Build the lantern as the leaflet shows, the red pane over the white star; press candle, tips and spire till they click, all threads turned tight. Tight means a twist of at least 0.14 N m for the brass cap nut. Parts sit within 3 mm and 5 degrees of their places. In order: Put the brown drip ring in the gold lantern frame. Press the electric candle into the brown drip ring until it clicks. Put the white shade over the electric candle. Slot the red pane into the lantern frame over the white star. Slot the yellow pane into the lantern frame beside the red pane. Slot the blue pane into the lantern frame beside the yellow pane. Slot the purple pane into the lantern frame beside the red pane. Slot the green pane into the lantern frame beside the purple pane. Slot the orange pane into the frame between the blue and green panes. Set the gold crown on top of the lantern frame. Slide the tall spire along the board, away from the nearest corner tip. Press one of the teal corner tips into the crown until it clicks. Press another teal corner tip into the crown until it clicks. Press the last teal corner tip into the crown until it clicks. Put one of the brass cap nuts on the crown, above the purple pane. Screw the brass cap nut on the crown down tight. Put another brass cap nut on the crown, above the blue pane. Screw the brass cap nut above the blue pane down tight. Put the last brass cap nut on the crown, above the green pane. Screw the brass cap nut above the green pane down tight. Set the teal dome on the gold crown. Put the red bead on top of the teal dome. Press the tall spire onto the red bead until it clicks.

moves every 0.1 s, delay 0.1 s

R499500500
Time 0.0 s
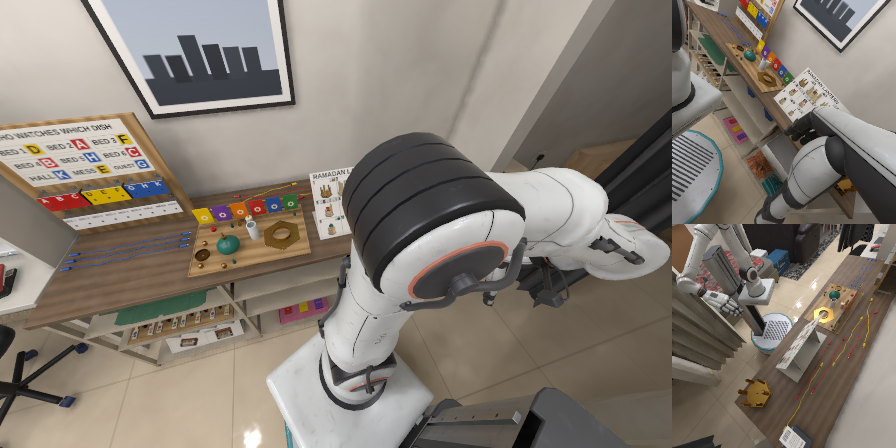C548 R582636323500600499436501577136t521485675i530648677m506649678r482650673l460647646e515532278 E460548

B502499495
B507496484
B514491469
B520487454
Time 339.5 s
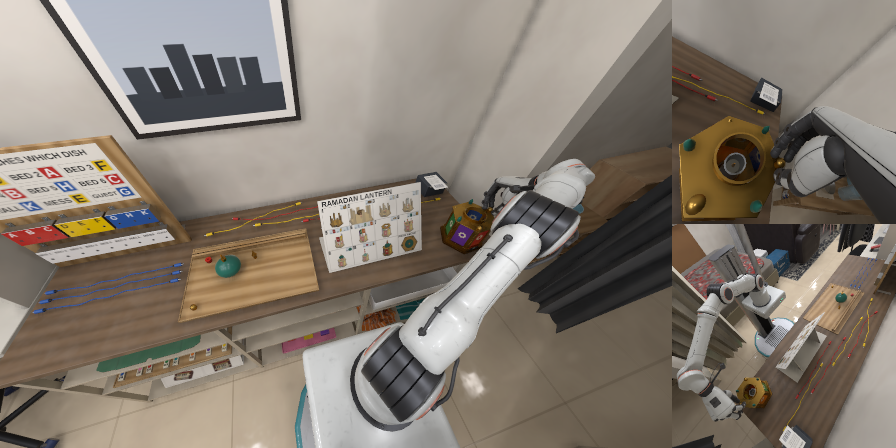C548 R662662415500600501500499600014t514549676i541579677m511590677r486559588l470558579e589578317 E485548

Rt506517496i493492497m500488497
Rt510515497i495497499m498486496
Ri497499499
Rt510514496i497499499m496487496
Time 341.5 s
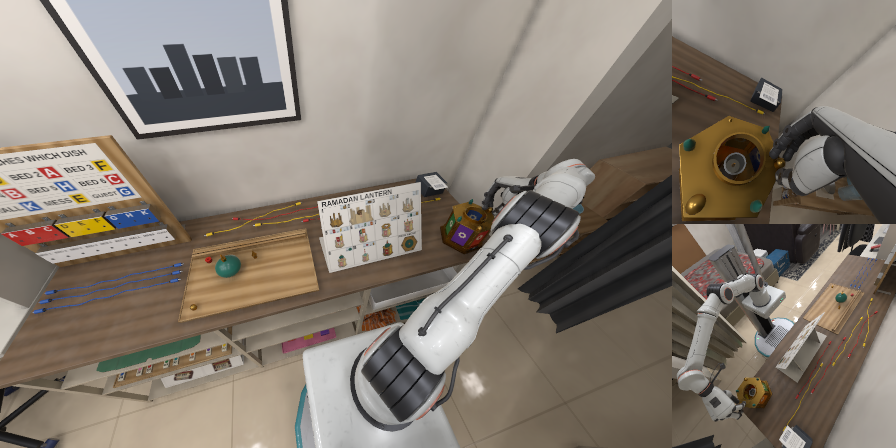C548 R662662415500600501500499600012t511550676i541577677m513591678r486559588l470558579e589578317 E485548

Rt508518497i493493498m499487497
Rt510513497i496498499m498487496
Rt511513497m496487496
Rt511514495i497499498
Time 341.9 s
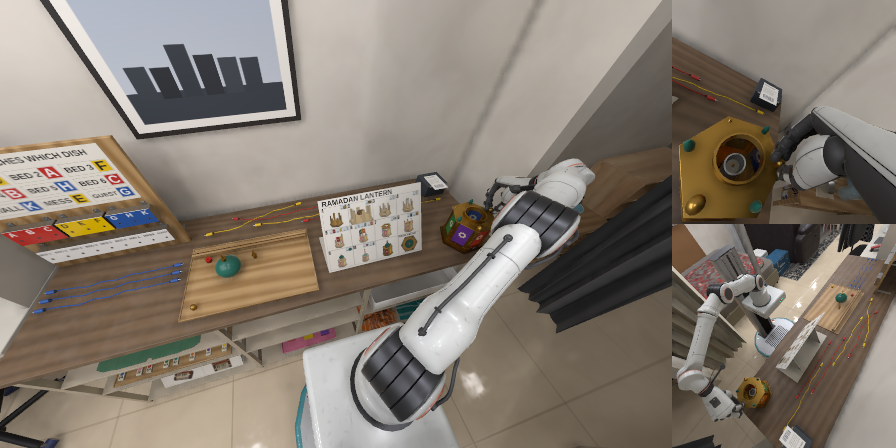C548 R662662415500600501501499600004t512555677i536574677m516588678r486559588l470558579e589578317 E485548

Rt511515494i496498497m495486495
Rt511515495i495497497m495486496
Rt510516494i494496497m495486496
Rt509517494i494495496m496486496
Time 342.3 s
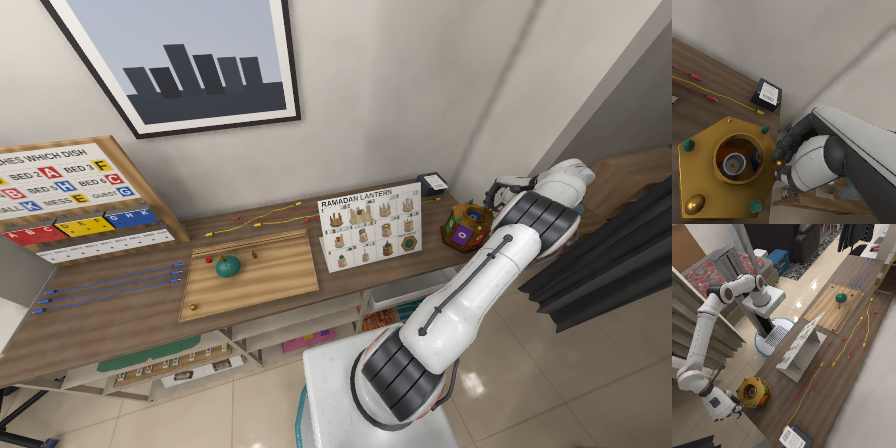C548 R662662415500600501501499600008t519554676i535581677m511585678r486559588l470558579e589578317 E485548

Rt506518494i494493496m497486496
Rt504518494
Rt503499500i499501500m497498500
Rt503496500i502504500m496501501
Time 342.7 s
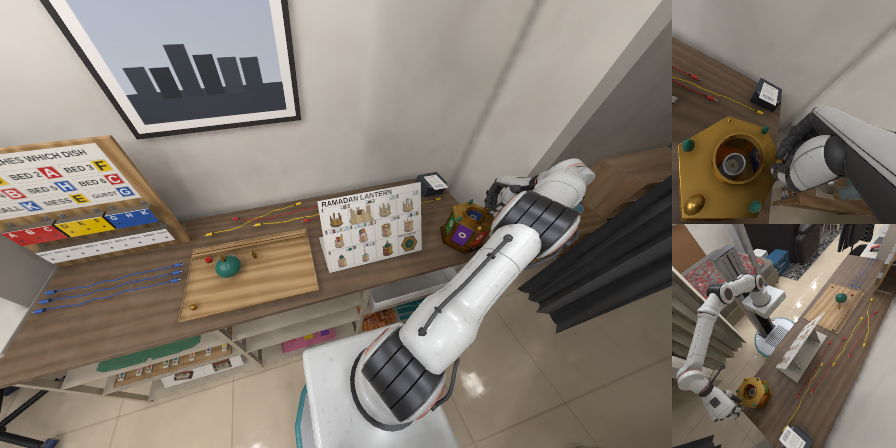C548 R662662415500600501501499600006t527555676i527587677m505577677r486559588l470558579e589578317 E485548

Rt502495500m496502501
Rt497495500i506499500m499506500
Rt489496500i509493500m505510500
Rt483500500i510488500m511512500
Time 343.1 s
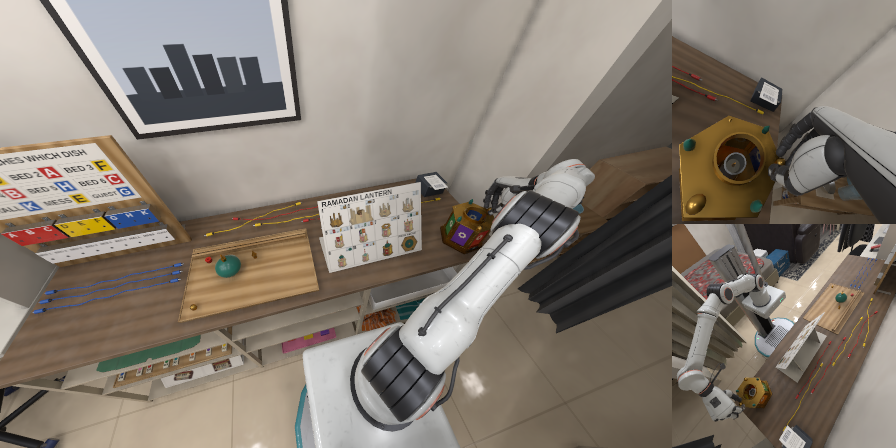C548 R662662415499600501501499600013t529550676i531590677m501580678r486559588l470558579e589578317 E485548

Rt485502500i506488500m512509500
Rt493507499i501491499m507501499
Rt502513498i495492498m502492498
Rt507518497i493492498m500487497
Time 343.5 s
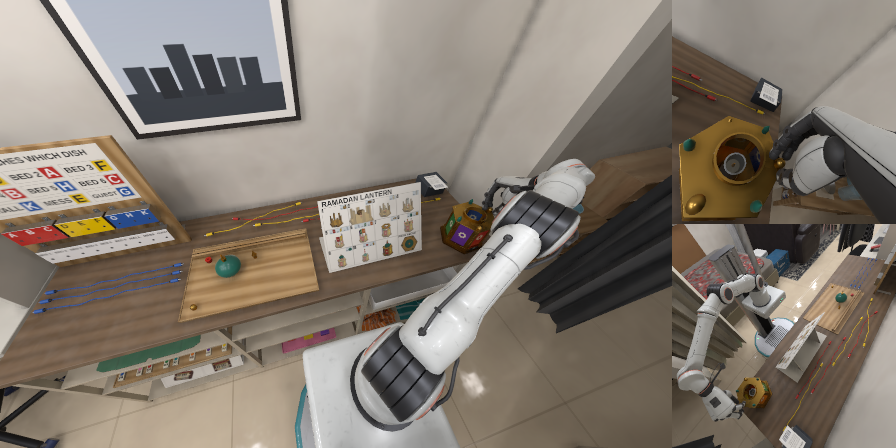C548 R662662415500600501500499600011t511551676i541576677m514591677r486559588l470558579e589578317 E485548

Rt510514497i495497499m498486496
Rt510513497i497498499
Rt511513496i497498498m496487495
Rt511514495i496498497m495487495
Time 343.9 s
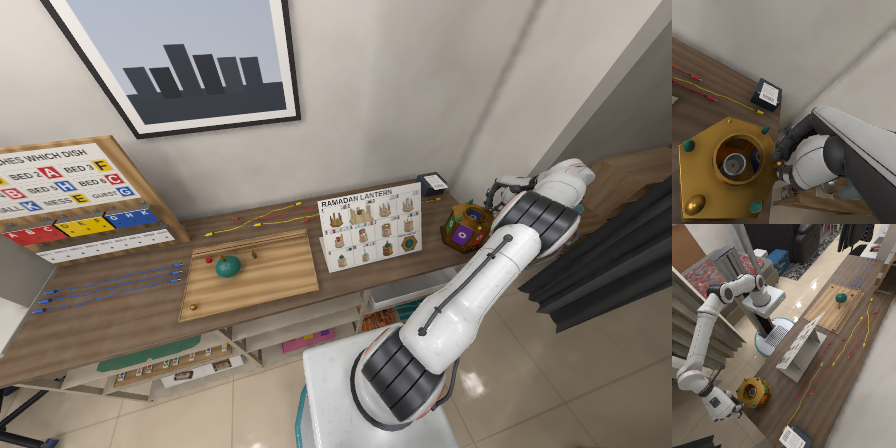C548 R662662415500600501501499600005t513555677i536575678m515588678r486559588l470558579e589578317 E485548

Rt511515495i495498497m494486496
Rt511516494i495497497m495486496
Rt510517494i494496497m496486496
Rt508518494m497486496
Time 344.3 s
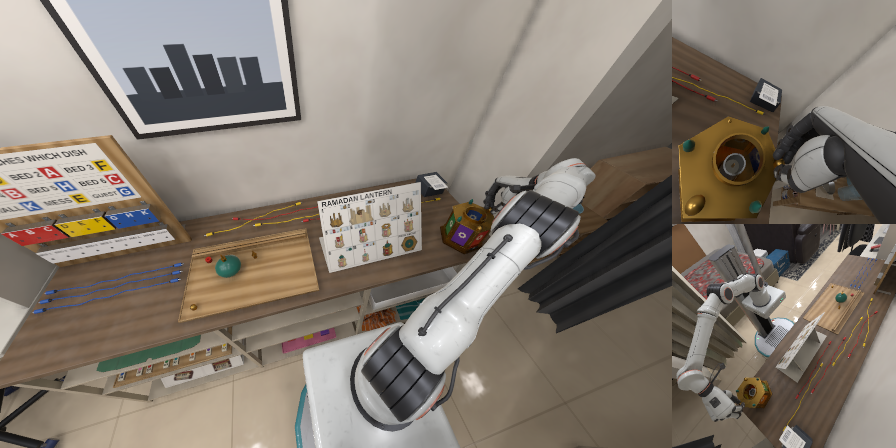C548 R662662415500600501501499600008t519554677i533581677m509584678r486559588l470558579e589578317 E485548

Rt506518494i495493496m498487496
Rt504500500i498502500m498497500
Rt504497500i500504500m496500500
Rt503495500i502504500m496501500
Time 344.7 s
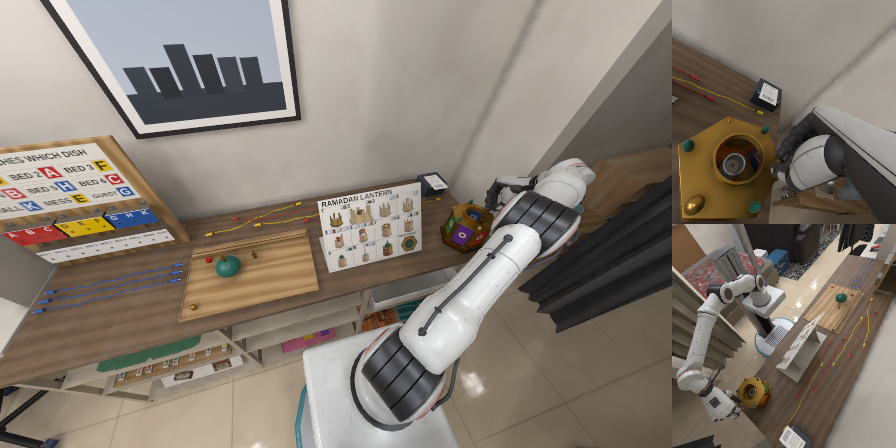C548 R662662415500600501501499600005t528555676i527587677m505577677r486559588l470558579e589578317 E485548

Rt499495500i505501500m497504500
Rt491495500i509496500m503508500
Rt484498500i510490500m509511500
Rt483501500i508487500m512510500
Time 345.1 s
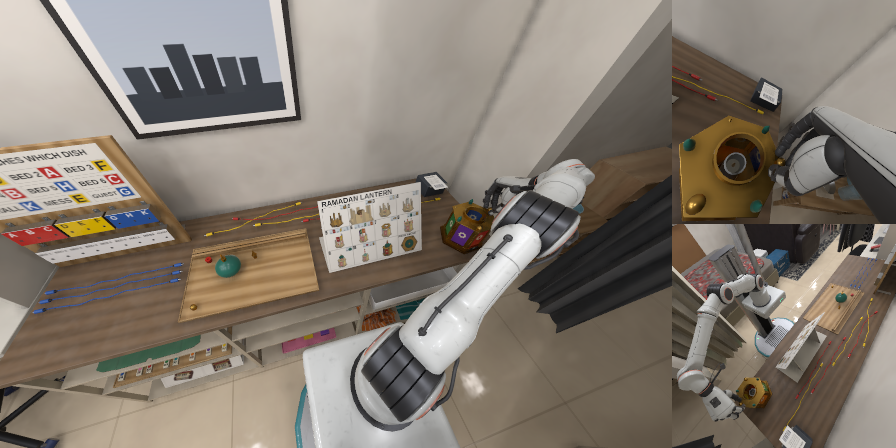C548 R662662415499600501501499600015t526549676i534588677m502582677r486559588l470558579e589578317 E485548

Rt490505500i503489500m509504500
Rt499511499i497492499m504496499
Rt506517496i493492497m500489497
Rt508517496i493493497m499487497
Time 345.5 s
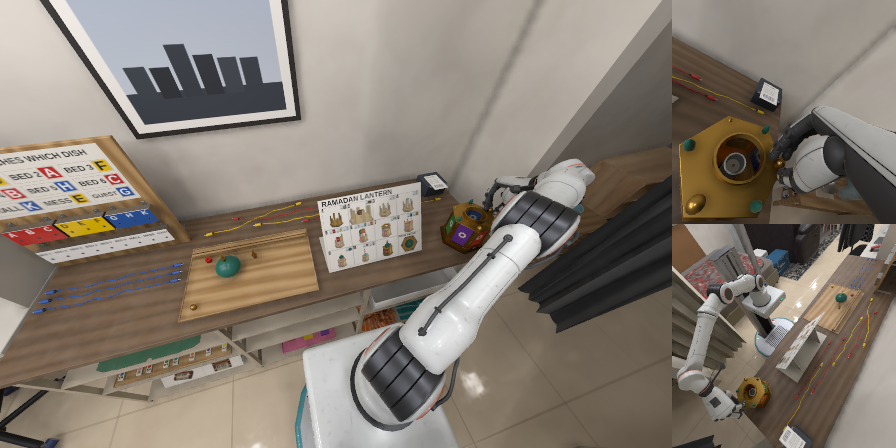C548 R662662415500600501501499600007t511553676i540574677m514590677r486559588l470558579e589578317 E485548

Rt510513497i496498499m498487496
Rt511513497i497499499m496487496
Rt511514495m495487495
Rt511515495i496498498m495486496
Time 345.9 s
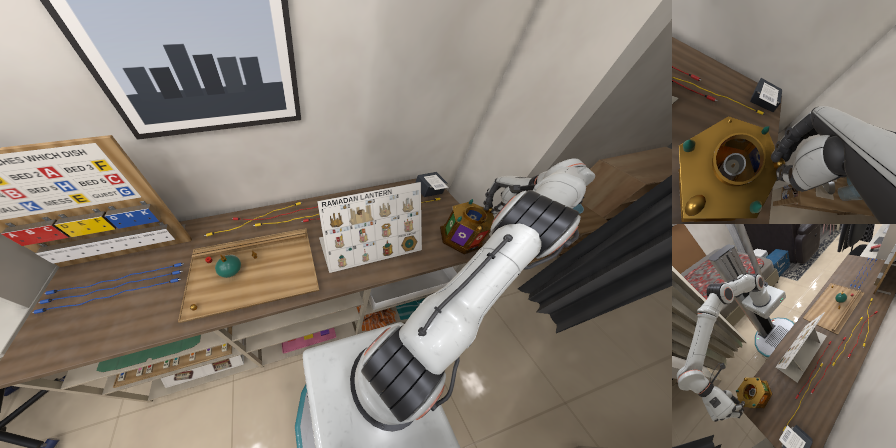C548 R662662415500600501501499600005t513555677i536575677m515587678r486559588l470558579e589578317 E485548

Rt511516494i495497497m495486496
Rt510517494i494497496m495485496
Rt509517494i494496497m496485496
Rt507518494i495494497m498486496
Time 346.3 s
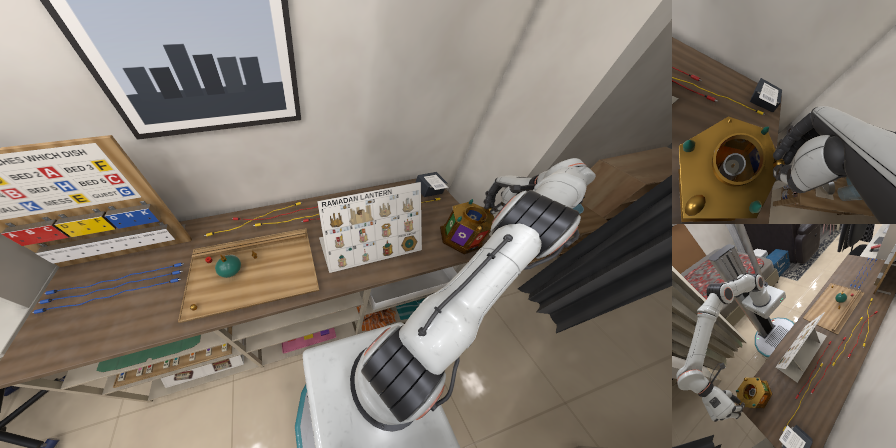C548 R662662415500600501501499600007t521554676i532582677m508583678r486559588l470558579e589578317 E485548

Rm499488496
Rt504498500i500503500m497498499
Rt503495500i502505500m495502500
Rt501494500i503504499m496504500
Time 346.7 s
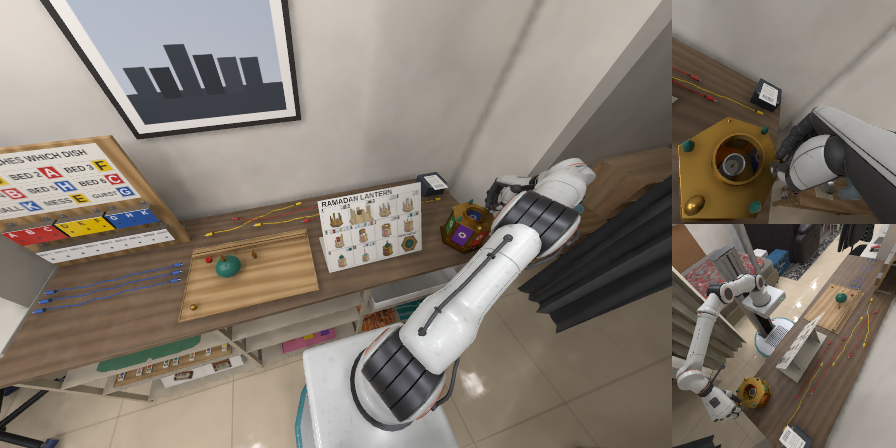C548 R662662415500600501501499600004t528556676i527586677m504576677r486559588l470558579e589578317 E485548

Rt494494501i507499500m500507501
Rt487497500i510492500m507510500
Rt483500500i510487500m512511500
Rt487503500i505488500m511507500
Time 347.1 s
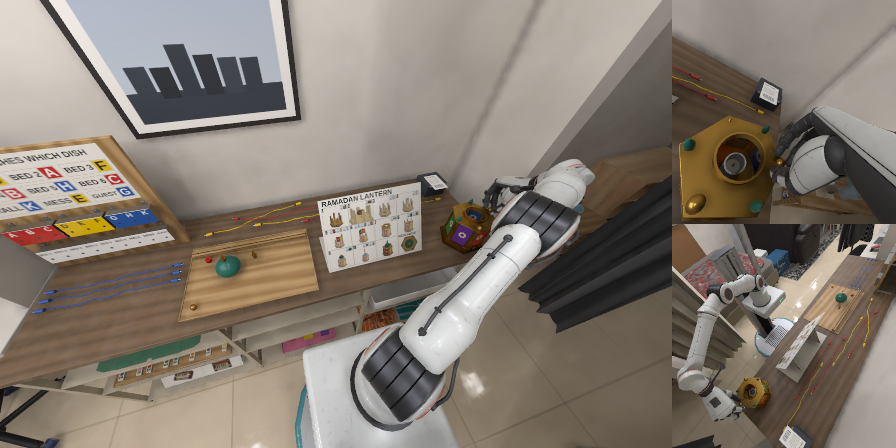C548 R662662415499600501501499600015t523549677i536586677m504584678r486559588l470558579e589578317 E485548

Rt496508499i499491499m506499499
Rt504514497i494493498m502491497
Rt507517496i493493497m499488496
Rt510514497i496498499m498487496
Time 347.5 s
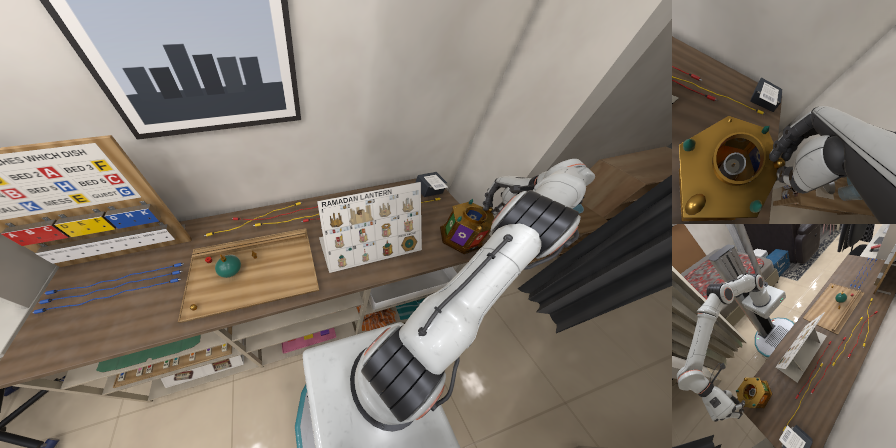C548 R662662415500600501501499600005t512555676i539573676m515589677r486559588l470558579e589578317 E485548

Ri497499499m496487496
Rt511514496i497499499
Ri496498498m495487496
Rt510515494i495498497m495486496
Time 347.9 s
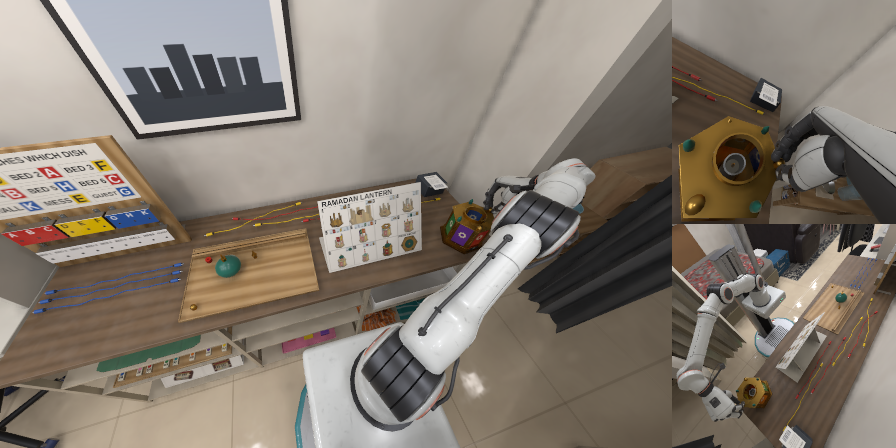C548 R662662415500600501501499600005t515555677i536576677m514587677r486559588l470558579e589578317 E485548

Rt510516494i494497497m495486496
Rt510517494i494496497m496486496
Ri495495497m497486496
Rt505517494i496493497
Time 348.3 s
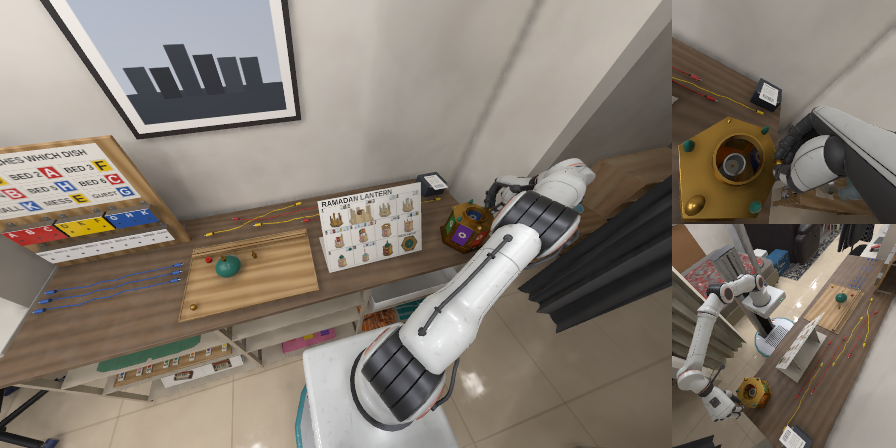C548 R662662415500600501501499600007t523554676i530583677m508582678r486559588l470558579e589578317 E485548

Rt504499500i499503500m497497500
Rt504496500i501505500m495500500
Rt503495500i503505500m495502500
Rt498495500i505501500m498505500
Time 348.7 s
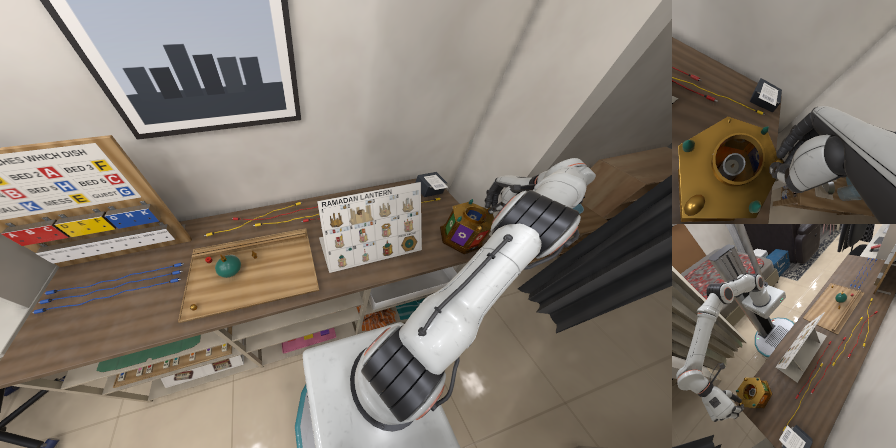C548 R662662415500600501501499600007t529554676i528588677m503577677r486559588l470558579e589578317 E485548

Rt489496500i509494500m504509500
Rt483499500i510488500m510511500
Rt484501500i507487500m512509500
Rt492505500i502490500m508503500
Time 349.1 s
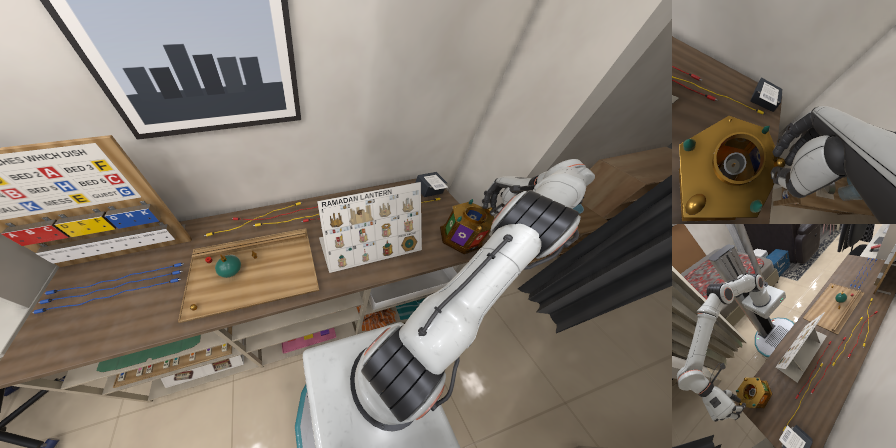C548 R662662415500600501501499600015t519548676i538584677m506587677r486559588l470558579e589578317 E485548

Rt501512499i496492499m504494499
Rt507517496i493492497m500488497
Rt510514497i495497499m498486496
Rt510513497i497499499
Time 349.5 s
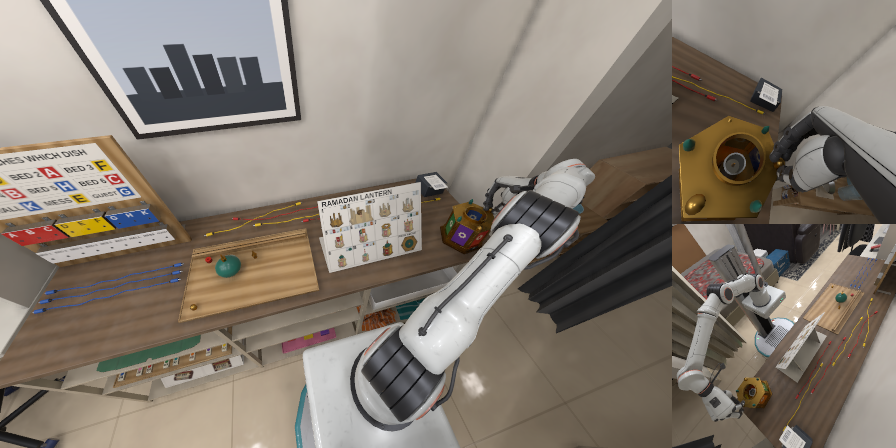C548 R662662415500600501501499600004t512555676i537573677m515588677r486559588l470558579e589578317 E485548

Ri497499499m496487496
Rt510514496i496499498m495487496
Rt510515495m495487496
Rt510516494i495498497m495486496
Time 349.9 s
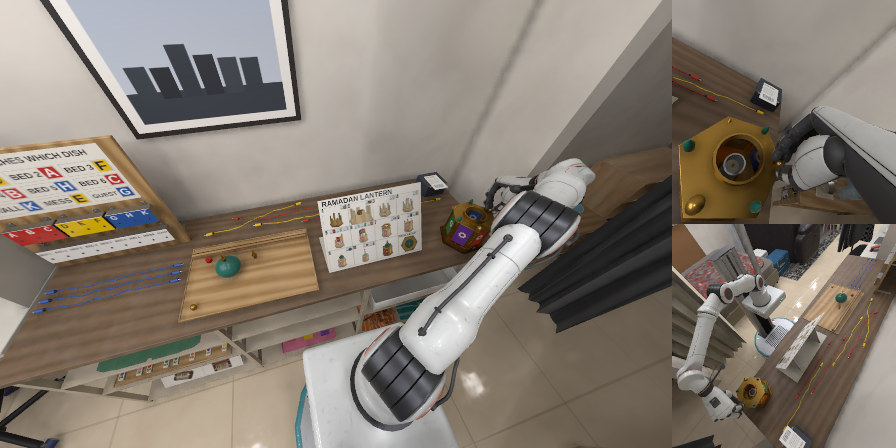C548 R662662415500600501501499600006t516554677i535577677m513586678r486559588l470558579e589578317 E485548

Rt510517494i494497497m496486496
Ri494495497m497486496
Rm499488496
Rt504500500i498502500m498497500
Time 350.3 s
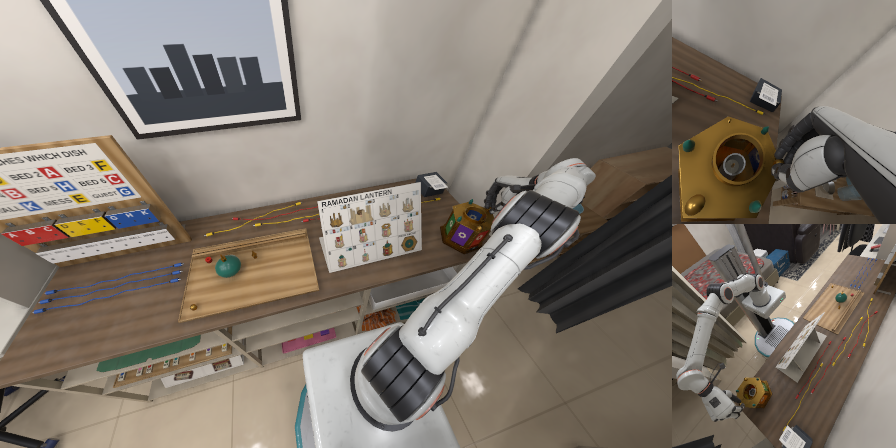C548 R662662415500600501501499600006t525555676i530584678m506580678r486559588l470558579e589578317 E485548

Rt503497500i500504499m496500500
Rt503495500i501505499m495501500
Rt500495500i503503500m497503500
Rt493495500i507497500m502508500
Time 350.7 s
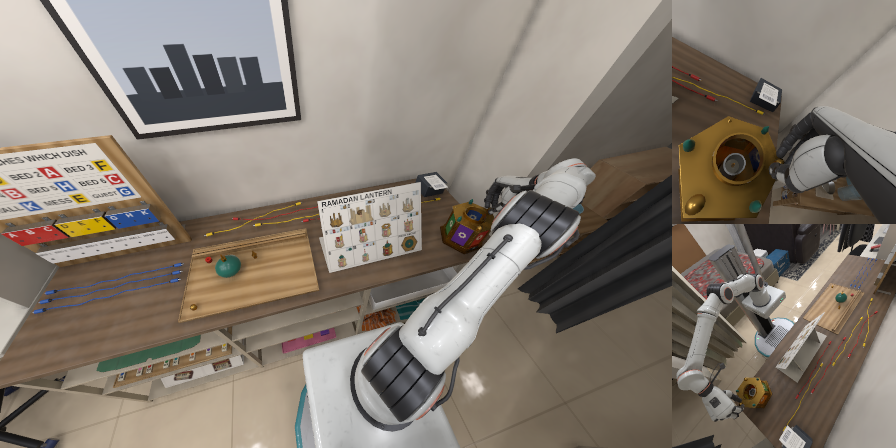C548 R662662415500600501501499600009t529552676i528589677m502577677r486559588l470558579e589578317 E485548

Rt486498500i510491500m508511500
Rt483501500i509487500m512511500
Rt488504500i505489500m510505500
Rt497509499i499491499m505497499
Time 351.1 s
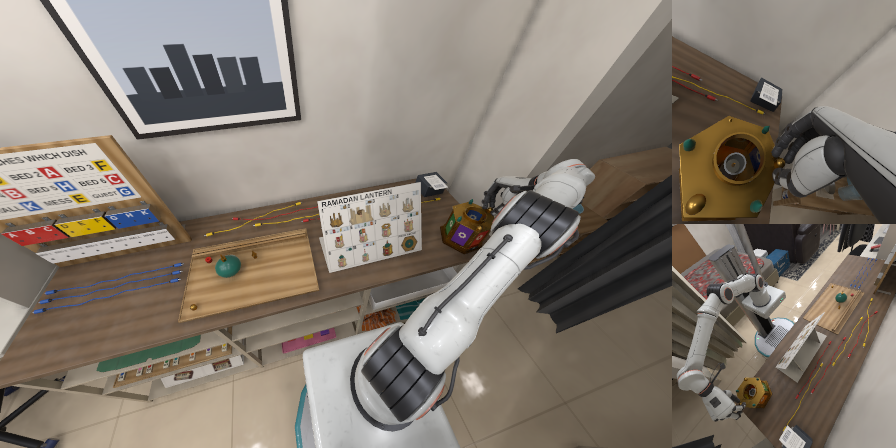C548 R662662415500600501501499600015t515548677i540581677m509589677r486559588l470558579e589578317 E485548

Rt505515497i494492498m501490498
Rt508517496i493493498m499488497
Rt510513497i496498499m498487496
Rt510513497i497499499m496487496
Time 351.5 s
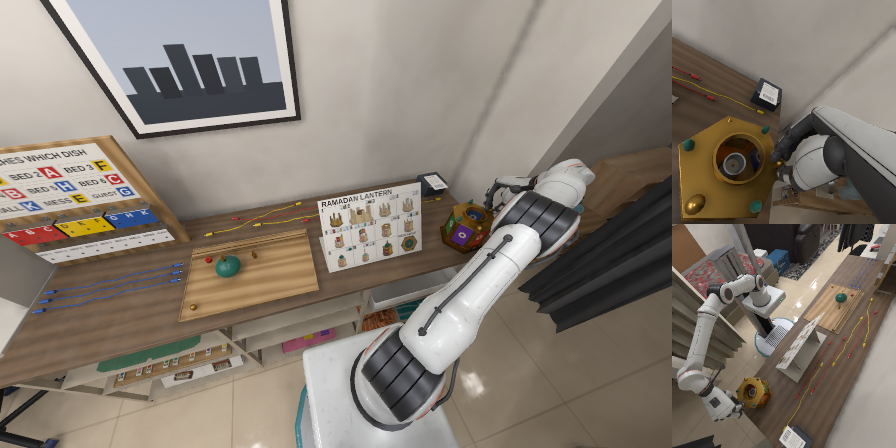C548 R662662415500600501501499600003t512555676i537573677m515588678r486559588l470558579e589578317 E485548

Rt511514496i497500499
Rt511514495i496499498m495487496
Rt511515494i495498497m495486495
Rt510516494i494497497m495486496
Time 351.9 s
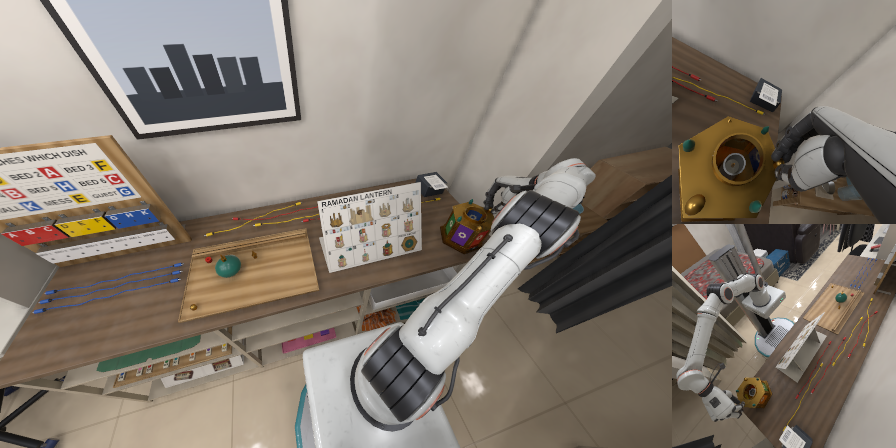C548 R662662415500600501501499600006t516554677i535578677m513586678r486559588l470558579e589578317 E485548

Rt509517494i494496497m496486496
Ri495495497m497486496
Rm499487496
Rt503498501i499503500m497497500
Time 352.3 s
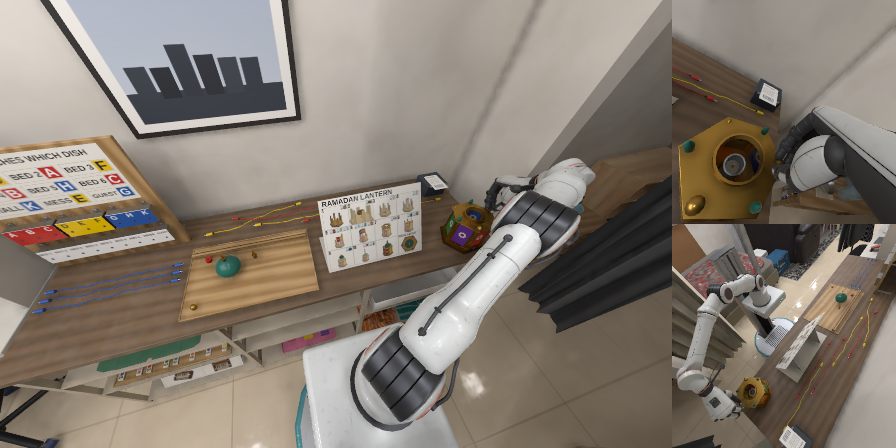C548 R662662415500600501501499600005t526555676i528584677m506580678r486559588l470558579e589578317 E485548

Rt503494501i502505500m495500500
Ri503505500m496502500
Rt496494500i506500500m499506500
Rt488496500i509494500m506510500
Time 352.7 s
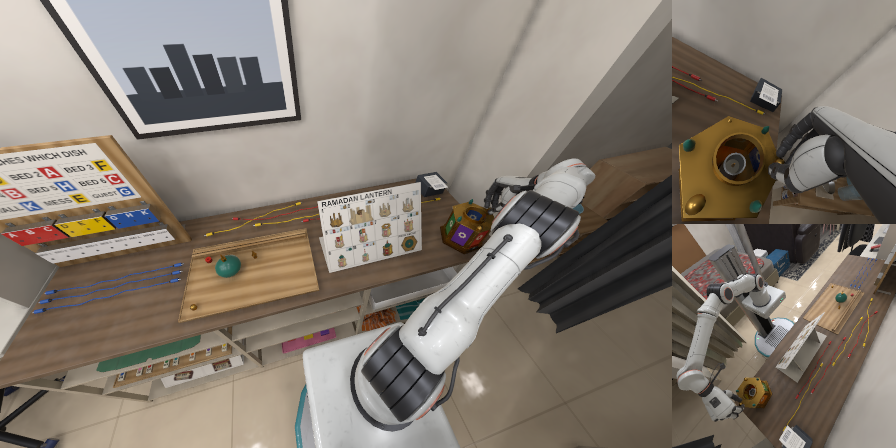C548 R662662415500600501501499600011t530551677i529589677m501578678r486559588l470558579e589578317 E485548

Rt483499500i510488500m511512500
Rt485502500i507488500m511509500
Rt493507499i501491499m507501499
Rt502513498i495492499m503492498
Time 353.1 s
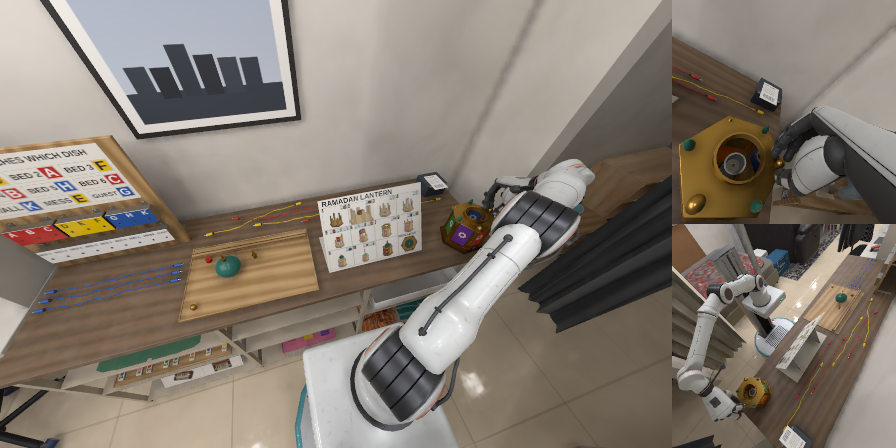C548 R662662415500600501500499600014t513549677i541579677m511591678r486559588l470558579e589578317 E485548

Rt507518497i493492498m500487497
Rt510514497i495497499m498486496
Rt510513497i497498499
Rt510513495i497499498m495487495
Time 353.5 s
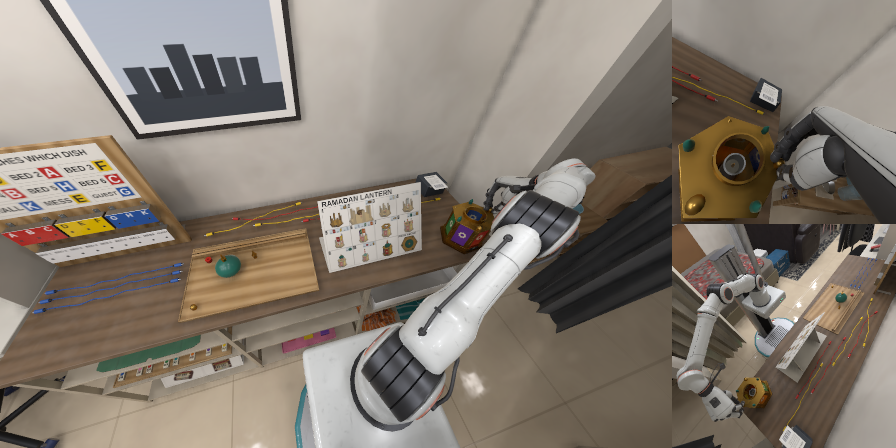C548 R662662415500600501501499600003t513556677i537573677m516587678r486559588l470558579e589578317 E485548

Rt511514495i496499498m494487496
Rt511515495i495498498m494487496
Rt510516494i495497497m495486496
Rt509517494i495496496m496486496
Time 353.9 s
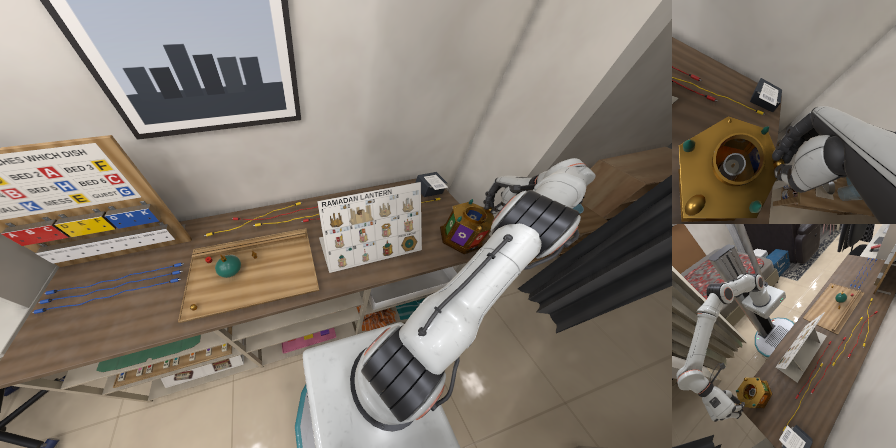C548 R662662415500600501501499600006t518554677i534579678m511585678r486559588l470558579e589578317 E485548

Rt508517494i495495496m498487496
Ri495493497m499488496
Rt504499500i498503500m498497500
Rt503496500i501504500m495500500
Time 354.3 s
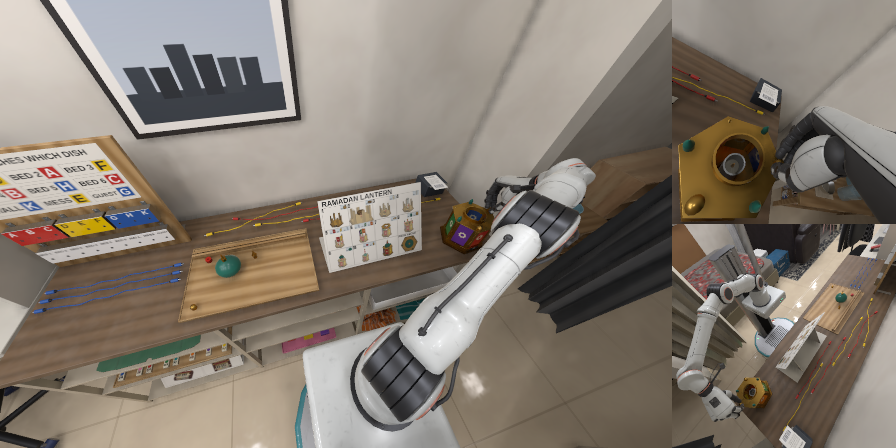C548 R662662415500600501501499600004t527556676i527585677m506577677r486559588l470558579e589578317 E485548

Rt503495500i502505500m495502501
Rt499495500i504502500m497504500
Rt492495500i508496500m503509500
Rt485498500i510490500m509511500
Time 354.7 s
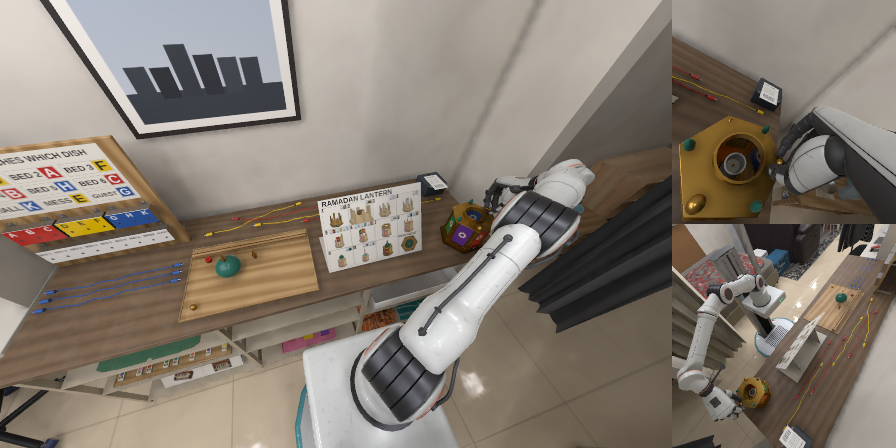C548 R662662415500600501501499600012t529551676i530590677m501579678r486559588l470558579e589578317 E485548

Rt483501500i508487500m512510500
Rt490505500i503489500m509504500
Rt499511499i498492499m504496499
Rt506516497i494492498m501489497
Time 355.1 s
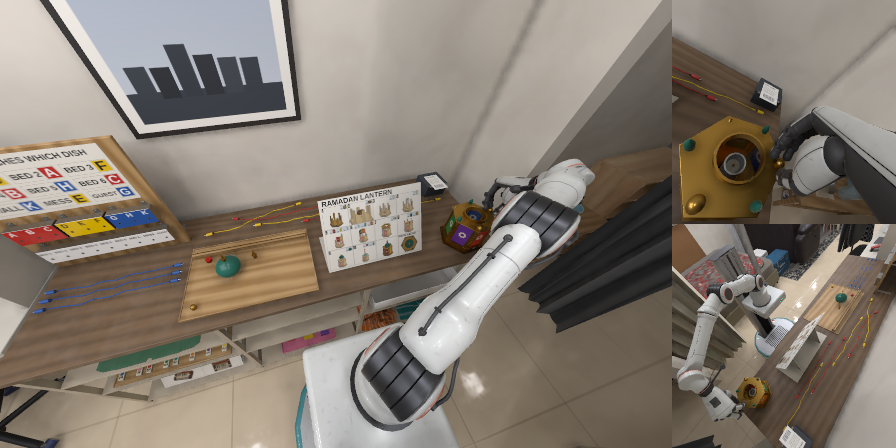C548 R662662415500600501500499600012t511550676i541576677m513591677r486559588l470558579e589578317 E485548

Rt507517496i493493497m499487496
Rt510513497i496499499m498487496
Rm496487496
Rt511514496i497500499m495487496
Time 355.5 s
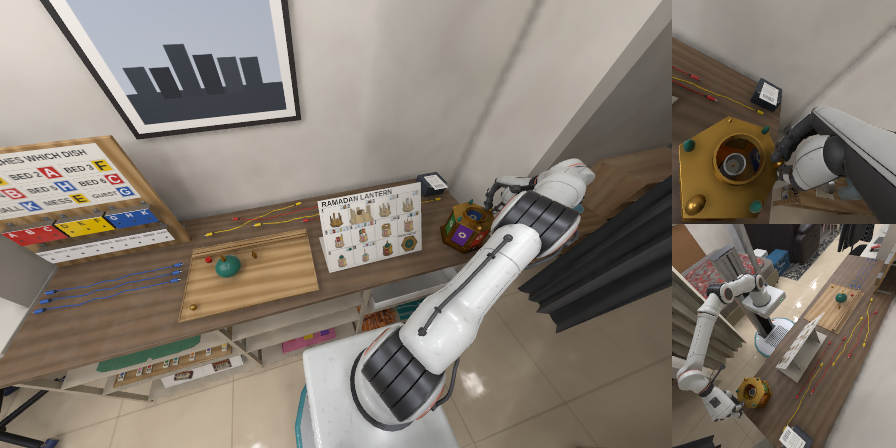C548 R662662415500600501501499600003t513555676i536573677m515587677r486559588l470558579e589578317 E485548

Rt510515495i496499498m495487496
Rt510515494i495498497m495487496
Rt509516494i495497497m495487496
Rt508517494i495496497m496487496
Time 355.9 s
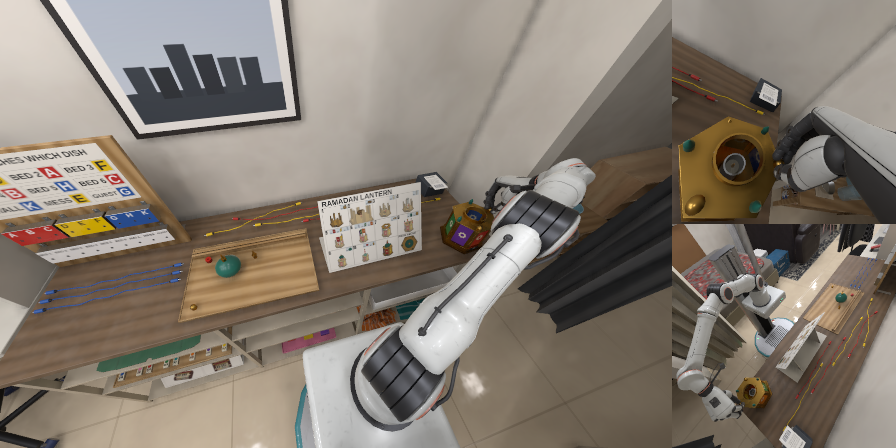C548 R662662415500600501501499600006t519554677i533580677m510584678r486559588l470558579e589578317 E485548

Rt506517494i495495497m498487496
Rm500488497
Rt503497500i500504500m497499501
Rt503494501i502506500m495502501
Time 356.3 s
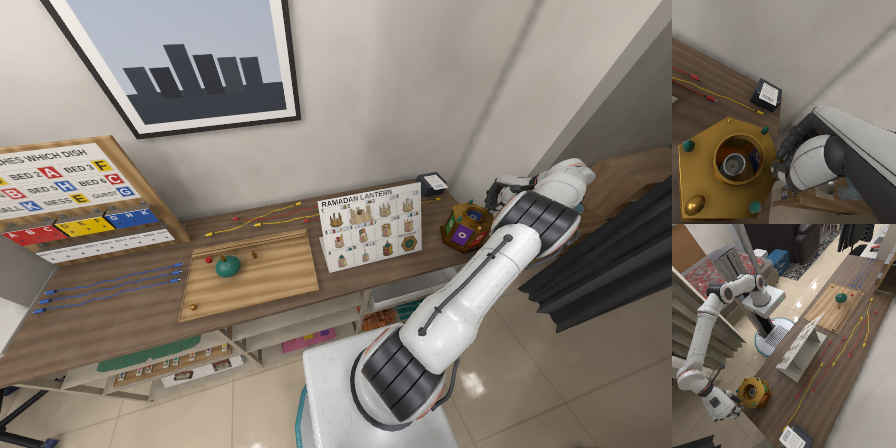C548 R662662415500600501501499600003t528556676i527585677m505576677r486559588l470558579e589578317 E485548

Rt501493500i503504500m496504500
Rt494494500i507499500m500508500
Rt487497500i510492500m507511500
Rt483500500i510487500m511511500
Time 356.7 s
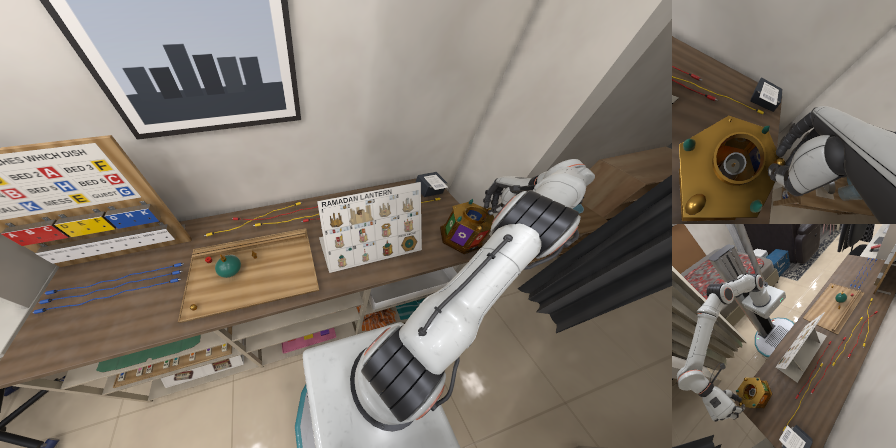C548 R662662415500600501501499600014t528550676i532589677m501580677r486559588l470558579e589578317 E485548

Rt487503500i505488500m511507500
Rt495508499i499491499m506499499
Rt503514498i494493498m502491498
Rt507517497i493493498m499487497
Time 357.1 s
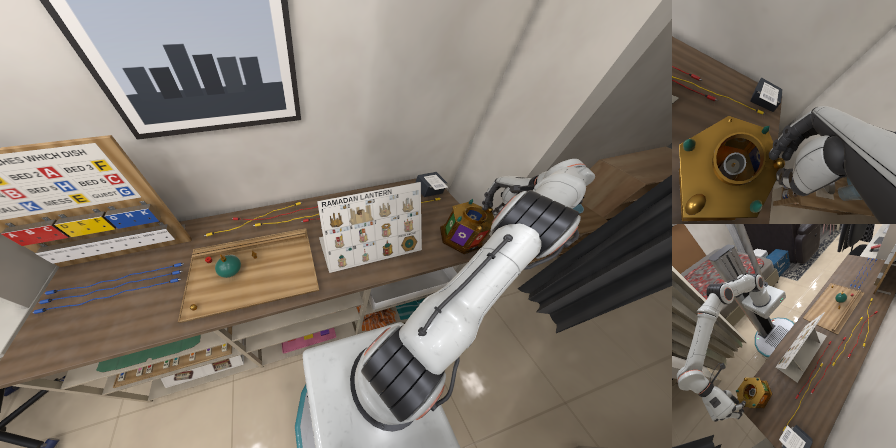C548 R662662415500600501500499600009t511552676i541575677m514590677r486559588l470558579e589578317 E485548

Rt510513497i496498499m498487496
Ri497499500m497488496
Rt510513496i497500499m496488496
Rt510514495i497499498m495487496
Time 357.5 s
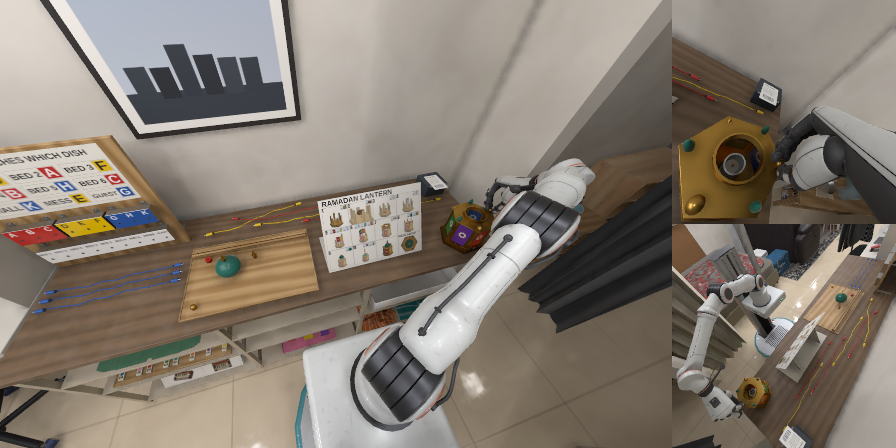C548 R662662415500600501501499600003t514556676i536574677m515587677r486559588l470558579e589578317 E485548

Rt510514495i496499497m494487496
Rt510515494i495498497m495487496
Rt509516494i495497497m496487496
Ri495496498m497487497
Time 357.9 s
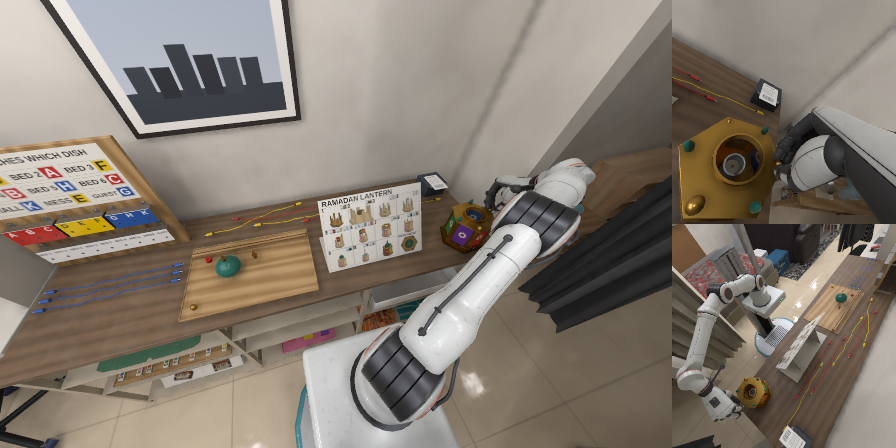C548 R662662415500600501501499600005t521555676i532580677m509583677r486559588l470558579e589578317 E485548

Rt505516495m498488497
Rt504498500i498504500m497497500
Rt504495501i501506500m496501500
Rt503493501i502506500
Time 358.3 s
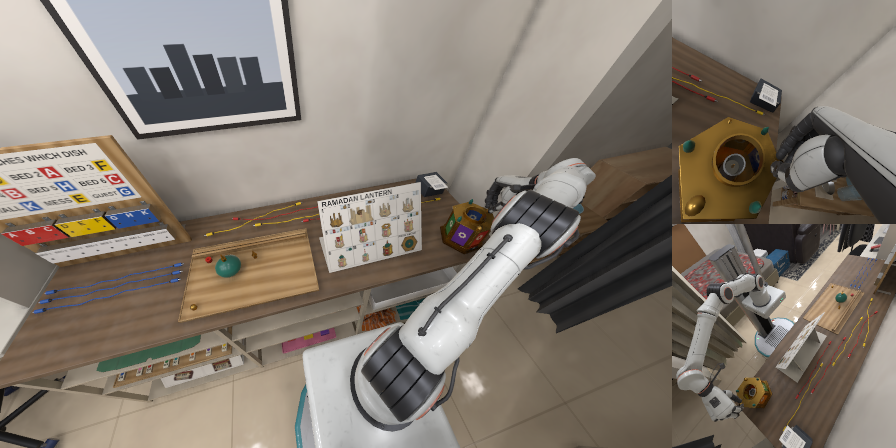C548 R662662415500600501500499600002t528557676i527585677m504576677r486559588l470558579e589577317 E485548

Rt497494500i505502500m498505500
Rt489495500i509495500m504509500
Rt483499500i511489500m510512500
Rt484501500i508487500m512510500
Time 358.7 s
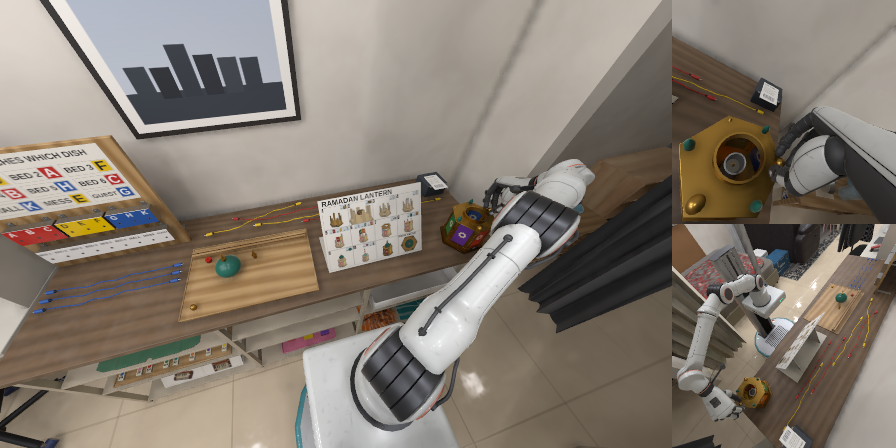C548 R662662415500600501501499600015t525549676i534588677m502582677r486559588l470558579e589578317 E485548

Rt492506500i502490500m508503500
Rt501512499i496492499m503494499
Rt507517497i493492498m500488497
Rt510514497i494497499m498486496
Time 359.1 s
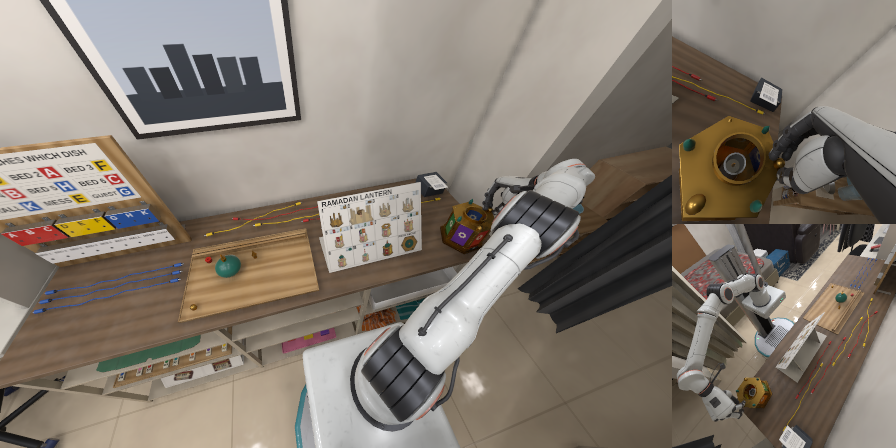C548 R662662415500600501501499600006t511554676i540574677m514589677r486559588l470558579e589578317 E485548

Rt510513497
Rt510513496i497499499m496488496
Rt510514495i497499498m495487495
Rt511514495i496499498m495487496
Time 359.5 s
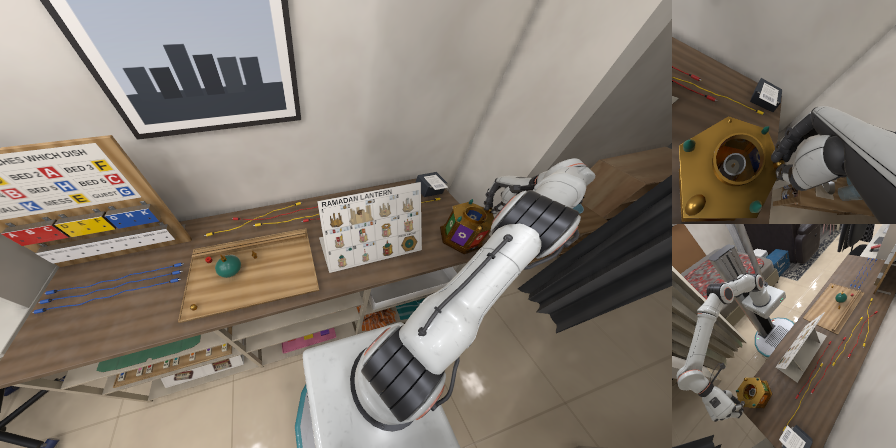C548 R662662415500600501501499600004t514555677i535574677m514587678r486559588l470558579e589578317 E485548

Rt511515495i495499498m495486496
Rt511516494i495498497m496486496
Ri495497497m497485496
Ri496496498m498486496
